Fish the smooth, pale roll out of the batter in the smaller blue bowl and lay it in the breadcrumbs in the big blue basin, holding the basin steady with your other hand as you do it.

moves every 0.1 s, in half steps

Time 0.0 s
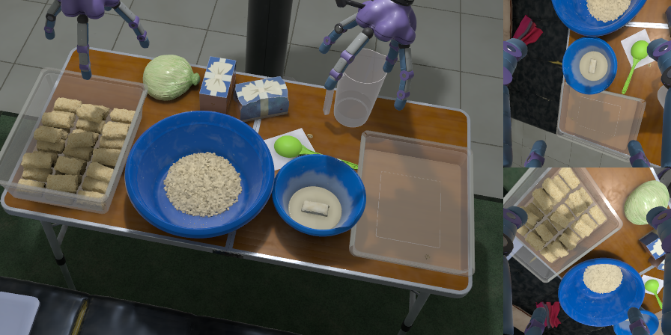C556 R421758517500600500600500492196t500390679i609500679m500609679r391500679 L570747485473592471433505575195t500610679i610500679m500390679r390500679

Rt500501500i499500500m500499500r501500500 Lt500499500i499500500m500501500r501500500
R505506494498504494500t500512500i488500500m500488500r512500500 L502504499498502501500t500488500i488500500m500512500r512500500
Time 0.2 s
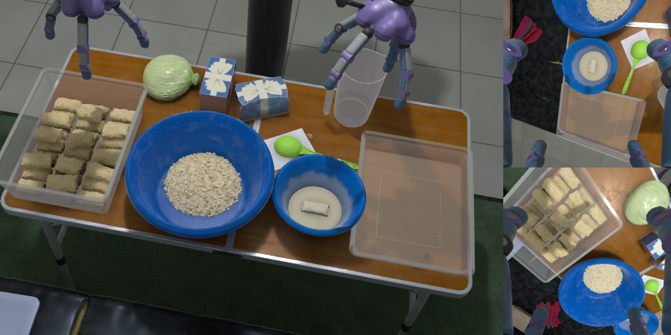C556 R422758517500600500600500492196t500392679i608500679m500608679r392500679 L570747485473592470434505575195t500609679i609500679m500391679r391500679

R511514486496508487500 L502508501496506501500i488500500m500512500r512500500
R514522477496512478500t500510499i489500499m500490499r510500499 L505512503493510504500t500490500i489500500m500511500r511500500
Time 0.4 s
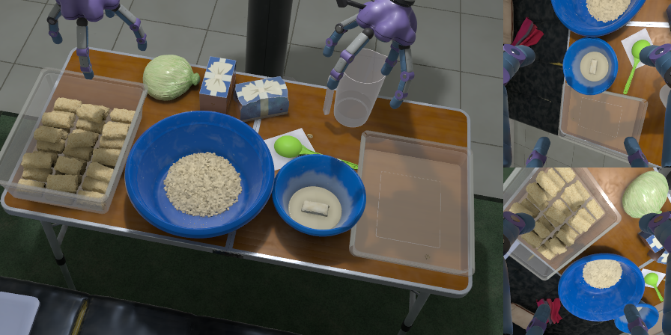C556 R423760515506600498599494489177t500402679i598500679m500598679r402500679 L571747485472591470436506576177t500598679i598500679m500402679r402500679

R516528470494518471500t500506499i490500499m500490499r510500499 L505514503493512504500t500494500i489500500m500511500r511500500
R518530468492520467500t500505500i489500500m500489500r511500500 L507518502493512504500t500495500i489500500m500511500r511500500
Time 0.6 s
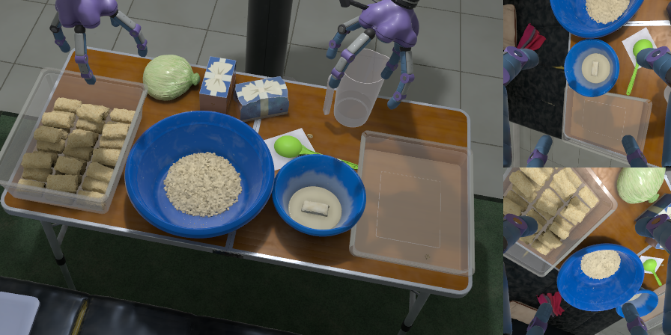C556 R425763512517598495597482482166t500406679i591500679m500592679r408500679 L571749486469590468439507579166t500594679i592500679m500408679r408500679

R517528466492520467500t500505500i488500500m500488500r512500500 L505518503491514505500t500495500i489500500m500511500r511500500
R518526468492520467500t500507500i487500500m500487500r513500500 L508520506489514505500t500493500i489500500m500511500r511500500
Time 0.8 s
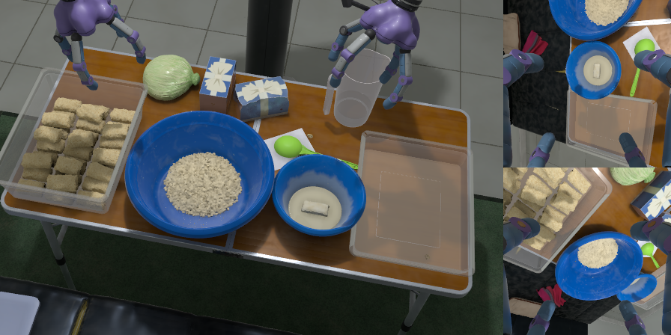C556 R428765508528596491592471476156t500409679i584500679m500584679r416500679 L572751486466588467443509582157t500591679i585500679m500415679r415500679

R516526468491522467500t500508500i488500500m500488500r512500500 L508520506489516505500t500492500i489500500m500511500r511500500
R514526469491522467500t500509500i488500500m500488500r512500500 L506520505489516505500t500492500i489500500m500511500r511500500
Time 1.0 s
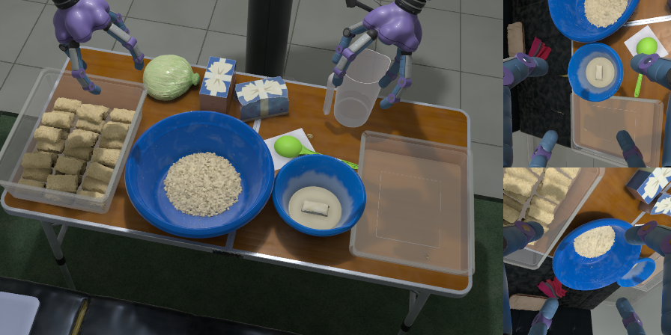C556 R429768505538591486586459470142t500415679i576500679m500577679r423500679 L572753487462586465448511585144t500585679i578500679m500422679r422500679

R516524470491520467500t500509500i488500500m500488500r512500500 L506520505489516505500t500491500i489500500m500511500r511500500
R517524472491518467500t500509500i488500500m500488500r512500500 L507522504489516505500t500491500i488500500m500512500r512500500
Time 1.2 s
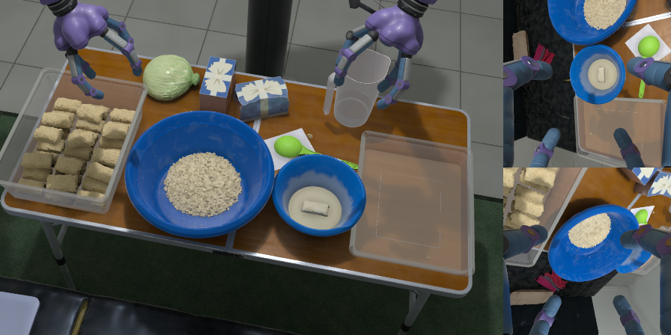C556 R432770502548586480578448465129t500421679i569500679m500569679r431500679 L573755487459584464453514587131t500580679i571500679m500429679r429500679

R515524473491518467500t500509500i488500500m500488500r512500500 L506520505489516505500t500491500i488500500m500512500r512500500
R517522472491520467500t500509500i488500500m500488500r512500500 L506522505489516505500t500491500i488500500m500512500r512500500
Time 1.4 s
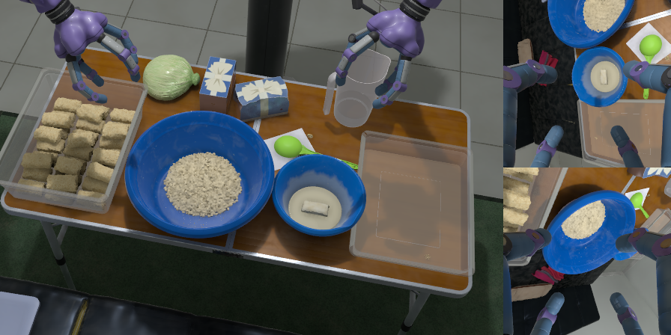C556 R433772500554581475571441463119t500425679i564500679m500564679r436500679 L573757487456582464457516589121t500575679i566500679m500434679r434500679

R520520475491520467500t500511500i488500500m500488500r512500500 L508520506489514505500t500489500i488500500m500512500r512500500
R521520477488520466500t500512500i488500500m500488500r512500500 L506520507490514507500t500489500i488500500m500512500r512500500
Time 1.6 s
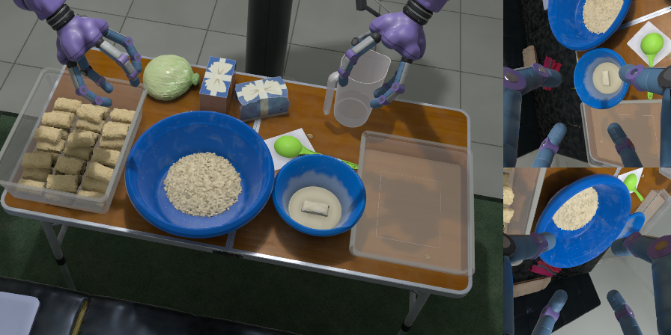C556 R436774496562571467558430460102t500434679i554500679m500555679r445500679 L574759488451579463462520590104t500567679i557500679m500443679r443500679

R521522477489520468500t500512500i488500500m500488500r512500500 L506520505489516505500t500488500i487500500m500513500r513500500
R525520480489520468500t500512500i494500500m500490500r510500500 L507522504489516505500t500488500i487500500m500513500r513500500
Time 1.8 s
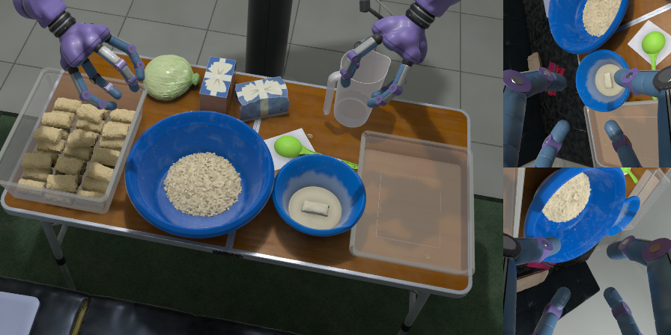C556 R438776494568562460547422459086t500442679i547500679m500547679r453500679 L574761488448576462467523592089t500559679i549500679m500451679r451500679

R526518482489522468500t500512500i495500500m500495500r505500500 L506520505489516505500t500487500i487500500m500513500r513500500
R524518483489522470500t500512500i496500500m500497500r503500500 L506520507489516505500t500487500i488500500m500512500r512500500
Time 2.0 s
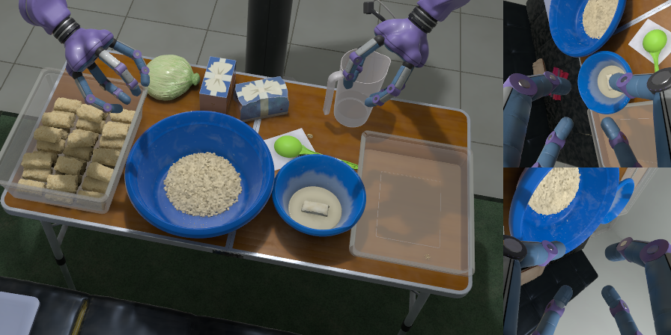C556 R440777492570554454537417459077t500448679i546500679m500544679r456500679 L575763489445575462471525592076t500553679i543500679m500457679r457500679

R525518485489524470500t500501500i498500500m500497500r503500500 L506522507489516505500t500487500i494500500m500506500r506500500
R527518486489524470500t500502499i492500498m500492498r508500498 L506520507489514505500t500487499i496500499m500504499r504500499
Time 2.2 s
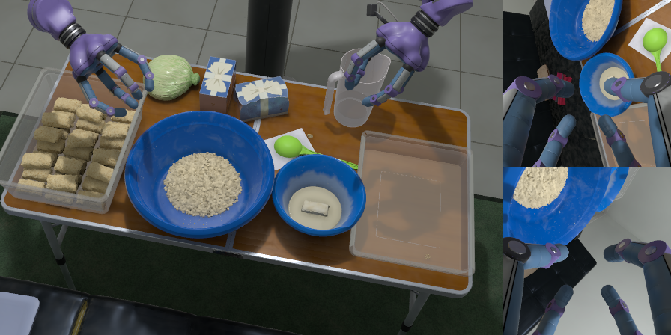C556 R443779490572544446524412460071t500453679i544500679m500543679r457500679 L575765490441572463476528593062t500544679i537500679m500463679r463500679

R530518487492526471500t500505500i499500500m500499500r501500500 L506520505489516505500t500497499i495500498m500505498r505500498
R532518489492526471500t500504499i497500499m500498499r502500499 L506522505487516506500t500497498i490500497m500510497r510500497
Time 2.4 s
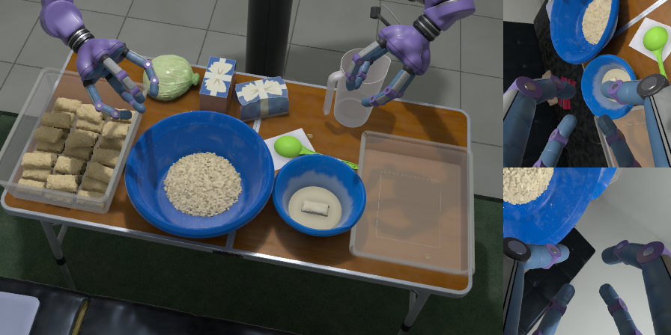C556 R447780488570533436508408461065t500455678i541500678m500540678r460500678 L576768490437569464482533593053t500539678i534500678m500466678r466500678

R533520491494526473500t500506499i494500498m500494498r506500498 L506522505487514506500t500499500i499500500m500501500r501500500
R536518494494528473500t500501501i502500501m500503501r497500501 L506520507489516505500t500495499i497500499m500503499r503500499
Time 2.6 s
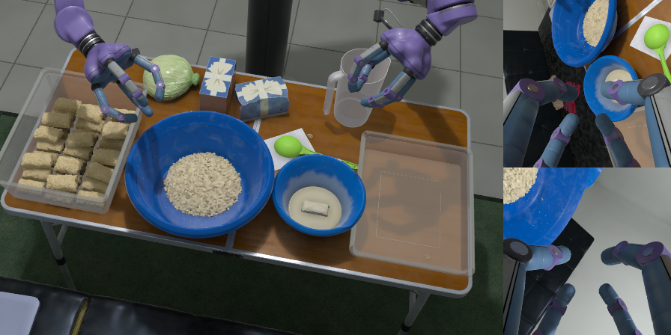C556 R449782487568527431498407462062t500457678i539500677m500538677r462500677 L576769491435566464485536592049t500538678i530500677m500470677r470500677

R536518494494528473500 L506520505489516505500t500494499i496500498m500504498r504500498
R540520495497528474500t500499501 L506522505489516505500t500501501i502500501m500498501r498500501
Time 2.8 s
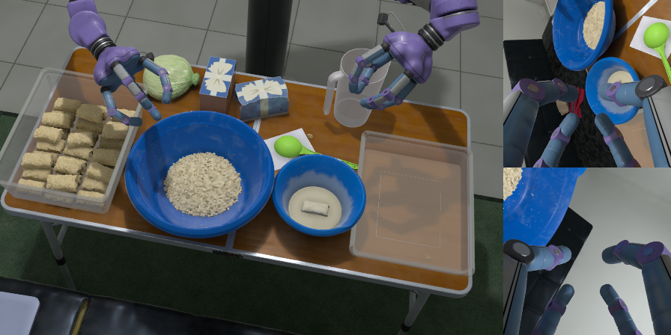C556 R454784486561517422482408466065t500457679i541500679m500542679r458500679 L577772491430563466491540591043t500534677i529500676m500471676r471500676

R541520492497530474500 L506520507490514507500t500499500i499500500m500501500r501500500
R543518492499530475500 L506520507489514505500t500501501i506500502m500494502r494500502
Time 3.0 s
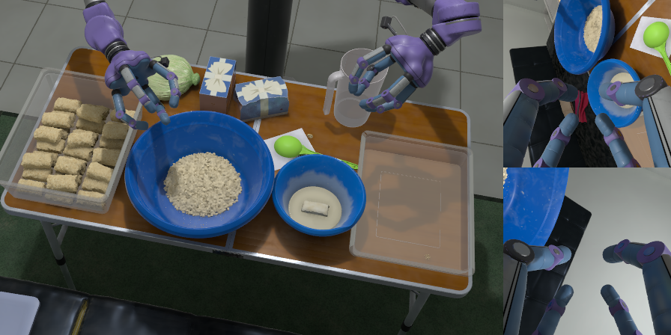C556 R458786485553511416470410469066t500457679i542500679m500543679r457500679 L577774492427560467495543590046t500535678i530500677m500470677r470500677

R548518492499530475500 L506520507489516505500
R549518490502530477500 L504520505489516505500t500500501
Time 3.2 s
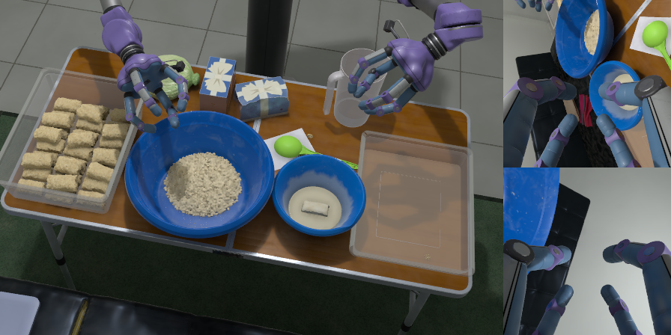C556 R462788484545506411458413474066t500457679i542500679m500543679r457500679 L577776493424557469500547588049t500535678i534500678m500466678r466500678

R553518489503532476500 L507520504489516505500
R552514485504530478500 L506518505489514505500
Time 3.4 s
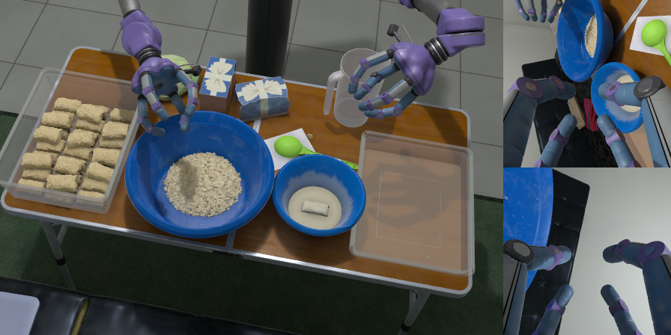C556 R468789482534504406448417478066t500457679i542500679m500543679r457500679 L578778493421555471504551586050t500535679i535500678m500465678r465500678

R552514485507526481500 L506516505490512503500
R549512484510524483500 L504516505490512503500
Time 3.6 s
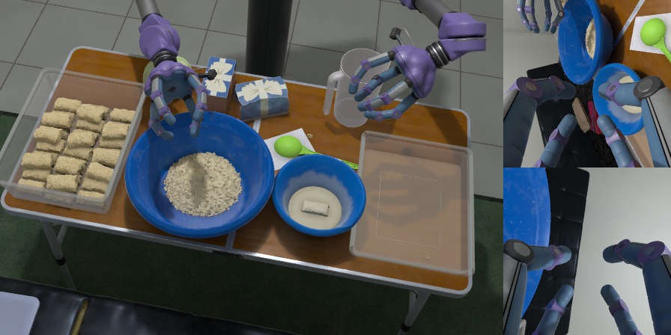C556 R473791480526504403441421481066t500457679i542500679m500543679r457500679 L578780494420553473507554584050t500535679i535500678m500465678r465500678

R555512482513524482500 L506518505490514503500
R562510478517524480500 L506518505491514505500
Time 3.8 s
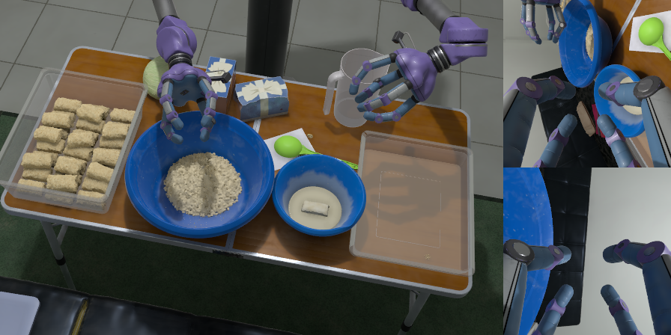C556 R479792478517507402434427483066t500457679i542500679m500543679r457500679 L579781494417551475511557581050t500535679i535500678m500465678r465500678

R569508474521524479500 L504514505491512505500
R571508471525520478500 L503512503492508502500
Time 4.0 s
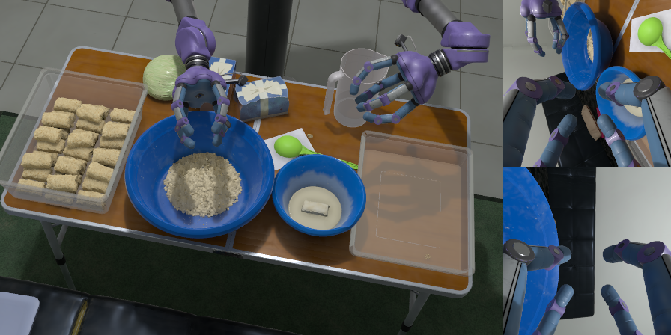C556 R486793475510514401427434483066t500457679i542500679m500543679r457500679 L579783495416548477513560579050t500535679i535500678m500465678r465500678

R571508471527516478500 L503510503494508502500
R569506474529512477500 L503510503494508502500
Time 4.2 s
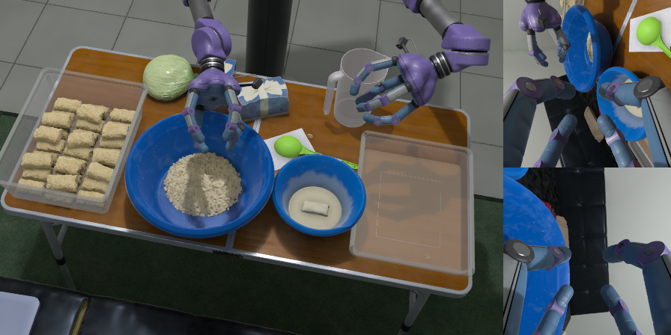C556 R493794472506523403421442482066t500457679i542500679m500543679r457500679 L579784495415547479515562577050t500535679i535500678m500465678r465500678

R570504476531508477500
R571504477533504476500 L500502500498502501500
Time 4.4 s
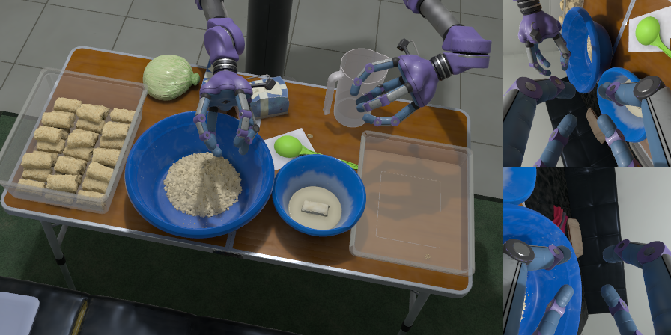C556 R498795470506530405417449479066t500457679i542500679m500543679r457500679 L580784496414547479516562577050t500535679i535500678m500465678r465500678

R569506478533500478500
R569504480533498478500
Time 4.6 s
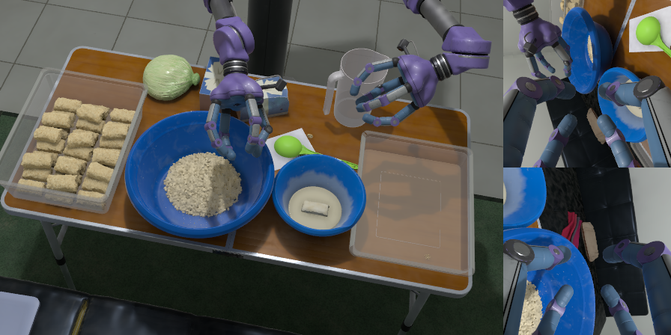C556 R508796467509543410412461473066t500457679i542500679m500543679r457500679 L579784496414547479516563576050t500535679i535500678m500465678r465500678

R569506480533498478500
R568506482534496480500
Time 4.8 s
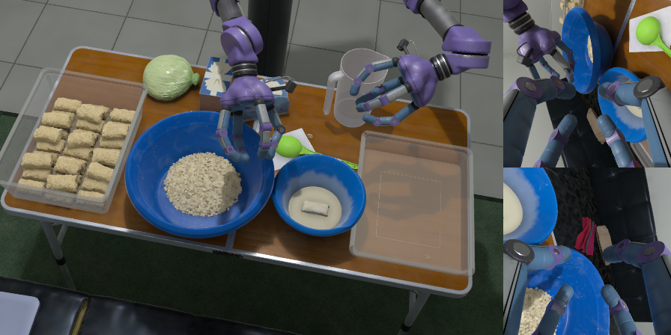C556 R515797465513552416409472468066t500457679i542500679m500543679r457500679 L579784496414547479516563576050t500535679i535500678m500465678r465500678

R565510481534494480500
R565512481534494480500
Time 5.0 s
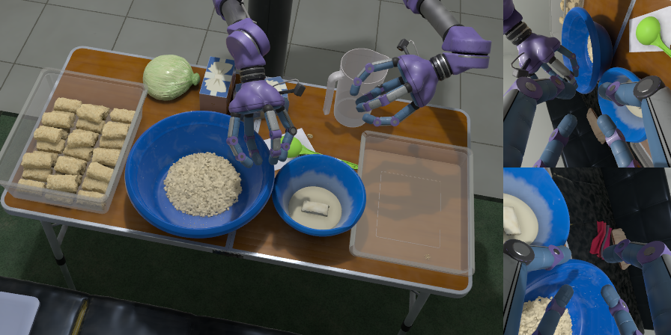C556 R522799463519561423408483464066t500457679i542500679m500543679r457500679 L579784496414547479516563576050t500535679i535500678m500465678r465500678

R567516480534494480500
R567518480534496482500
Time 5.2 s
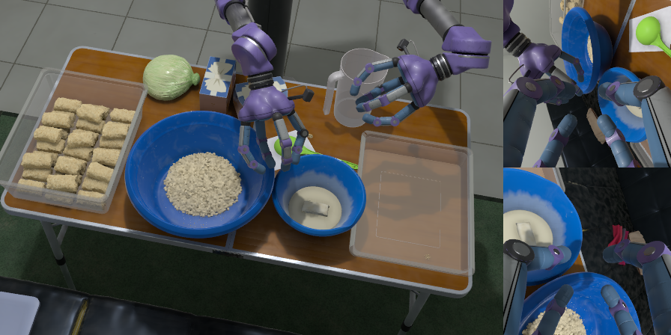C556 R530801462525568431408494461066t500457679i542500679m500543679r457500679 L580784496414547479516563576050t500535679i535500678m500465678r465500678

R565524481536498481500
R568526482536498481500
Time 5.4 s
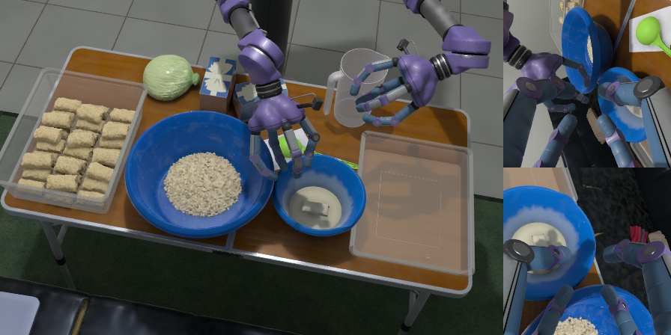C556 R537804460530574440408506461066t500457679i542500679m500543679r457500679 L579784496414547479516563576050t500535679i535500678m500465678r465500678

R566530485534500482500
R569532488534502482500
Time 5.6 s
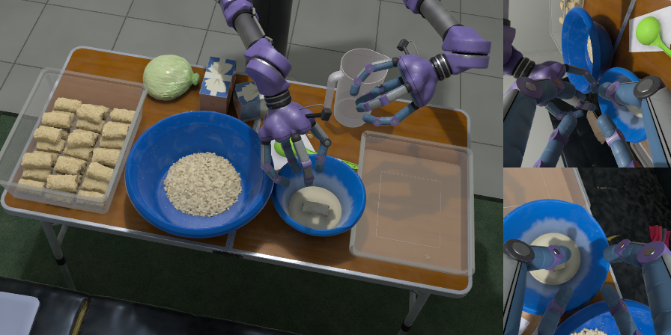C556 R545807459535579450409516463066t500457679i542500679m500543679r457500679 L579784496414547479516563576050t500535679i535500678m500465678r465500678

R567532495534502482500
R564530498533504484500
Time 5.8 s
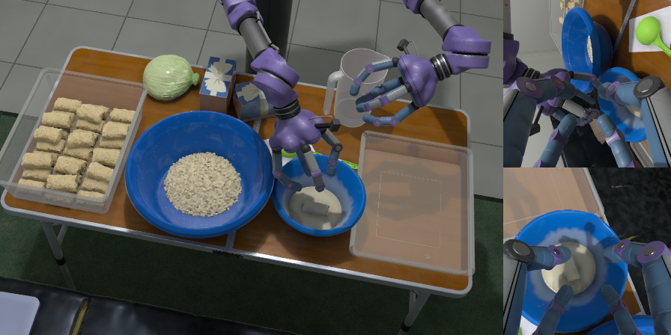C556 R552811458540582459410527466066t500457679i542500679m500543679r457500679 L579784496414547479516563576050t500535679i535500678m500465678r465500678

R553526503528504488500
R540518507521504492500
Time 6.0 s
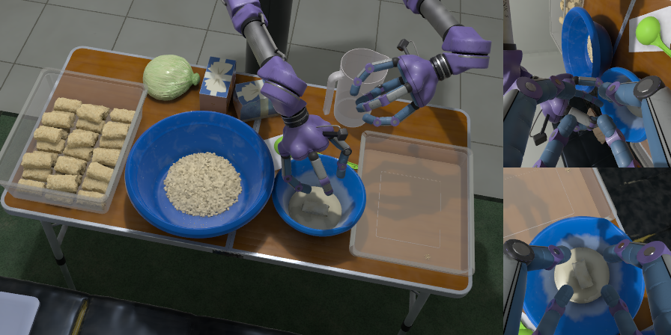C556 R558814459542584467410533471066t500457679i542500679m500543679r457500679 L580784496414547479516563576050t500535679i535500678m500465678r465500678

R520510505511502495500
hold
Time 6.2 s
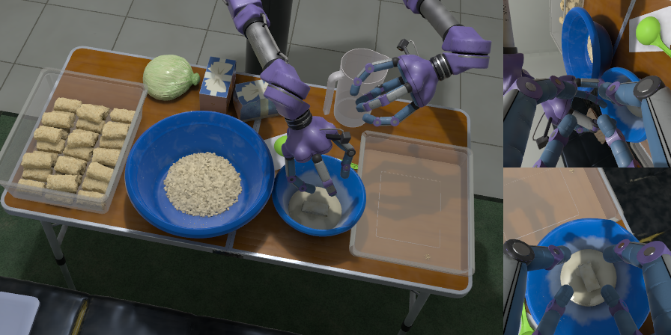C556 R559814460543585469411535472066t500457679i542500679m500543679r457500679 L579784496414547479516563576050t500535679i535500678m500465678r465500678

R500500500502500499500
hold
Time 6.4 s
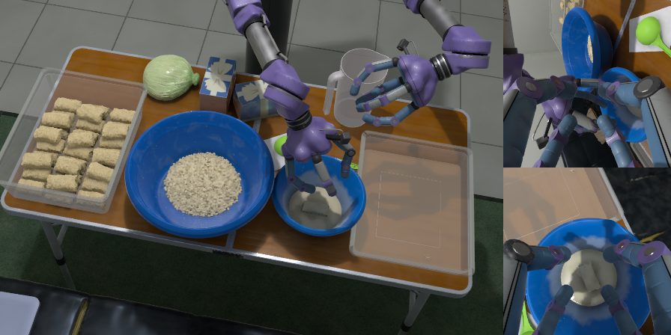C556 R559814460543585469411536473066t500457679i542500679m500543679r457500679 L579784496414547479516563576050t500535679i535500678m500465678r465500678

R500500500
R501514498500504500500
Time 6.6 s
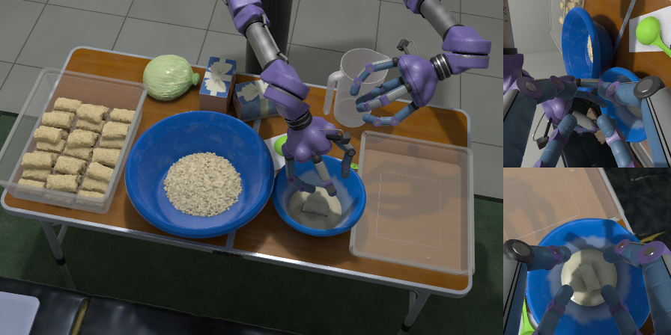C556 R559814460543585469411536473066t500457679i542500679m500543679r457500679 L580784496414547479516563576050t500535679i535500678m500465678r465500678

R504536493499508498500
R506560492501512498500
